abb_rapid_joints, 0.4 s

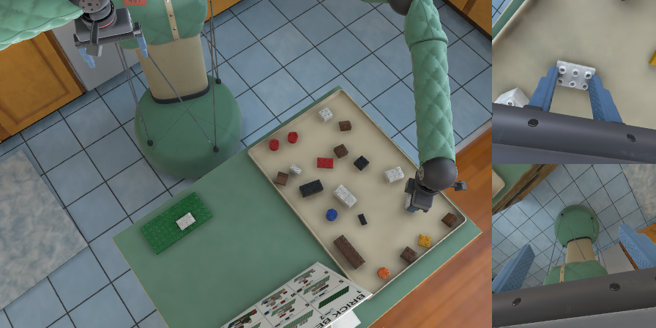R joints 116 40 -75 125 -56 103 -89, 490 -81 450, 0 0 -100, 0 -100 0, 110. L joints 90 61 -100 75 92 -80 74, 860 613 24, 0 0 -100, 86 -50 0, 41. Torso joints 658. Camera 1204 79 1335, -40 7 -91, 22 97 -3
T_ROB_R: MoveAbsJ [115.5,40.3,-74.8,125.0,-55.7,103.0,-88.7], vmax, fine, tool0;
T_ROB_R: g_MoveTo 110.0;
T_ROB_L: MoveAbsJ [90.0,60.8,-100.3,75.3,92.4,-79.7,74.1], vmax, fine, tool0;
T_ROB_L: g_MoveTo 40.6;
Set_torso [658.4];

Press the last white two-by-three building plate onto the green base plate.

T_ROB_R: MoveAbsJ [115.5,40.4,-74.9,125.1,-55.8,103.0,-88.7], vmax, fine, tool0;
T_ROB_L: MoveAbsJ [92.9,61.0,-100.9,77.8,92.9,-81.8,76.1], vmax, fine, tool0;
T_ROB_L: g_MoveTo 30.5;
